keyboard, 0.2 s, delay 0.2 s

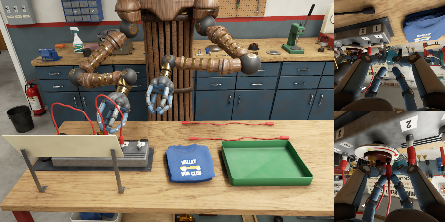R -296 607 893, -32 56 -76, 47 -60 -64, 17, tips 0 -26 179, 25 0 179, 7 10 175, -15 -7 177. L -72 578 998, -25 57 -78, 80 58 17, 31, tips 0 26 179, 25 1 179, 0 -25 179, -25 0 179. Base. Camera 787, -2 51 86, 100 3 0

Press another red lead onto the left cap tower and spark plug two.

R> d1 f8 w2 x14 L> x1
